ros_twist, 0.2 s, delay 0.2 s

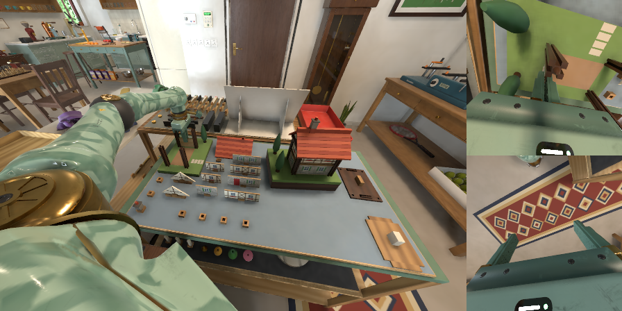R 230 -489 244, 1 -1 -100, 95 33 0, 110. L 478 637 81, 0 0 -100, -85 -52 0, 3. Base. Head 39 42. Camera 138 53 541, 58 47 -67, 63 -77 0

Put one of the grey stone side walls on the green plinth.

right_twist: {linear: {x: 0.000, y: 0.000, z: 0.000}, angular: {x: 0.00, y: 0.00, z: 0.00}}
right_gripper: {position: 0.110}
left_twist: {linear: {x: 0.001, y: 0.001, z: -0.007}, angular: {x: 0.00, y: 0.00, z: 0.00}}
left_gripper: {position: 0.000}
cmd_vel: {linear: {x: 0.000, y: 0.000}, angular: {z: 0.00}}
head: {pan: 0.00, tilt: 0.00}
